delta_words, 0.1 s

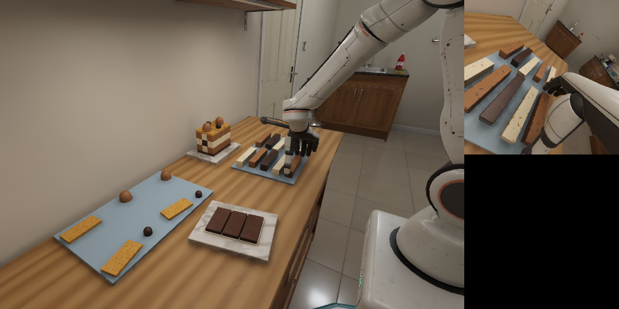R 248 466 807, 1 100 1, 49 -1 87, 136, tips 21 -23 171, 30 156 173, 6 157 174, -18 158 168, -40 155 141. Base. Camera 509, 0 47 88, 100 1 0

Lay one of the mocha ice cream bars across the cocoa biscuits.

R right 1 down 7 away 3 tipaway 0t500500501i500500500m500501500r500500499l500500499 B500500500
